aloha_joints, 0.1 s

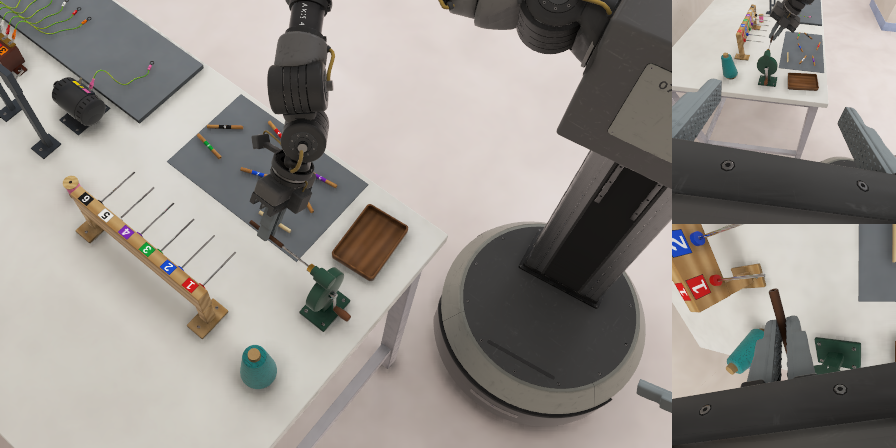R joints 71 84 -85 116 -51 -26 31, 476 -525 141, 51 -7 -85, -85 12 -52, 7. L joints 67 40 -36 118 -65 22 -108, 462 78 414, -5 -93 -37, -98 11 -16, 110. Torso joints 777. Camera 909 -140 1286, -39 -23 -89, -52 85 1
[1.166, 0.697, -0.627, 2.059, -1.133, 0.390, -1.893, 1.00, 1.232, 1.466, -1.487, 2.025, -0.888, -0.460, 0.538, 0.06, 0.777]

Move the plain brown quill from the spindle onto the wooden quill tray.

[1.165, 0.698, -0.627, 2.059, -1.133, 0.391, -1.892, 1.00, 1.217, 1.504, -1.484, 1.978, -0.847, -0.410, 0.463, 0.00, 0.777]
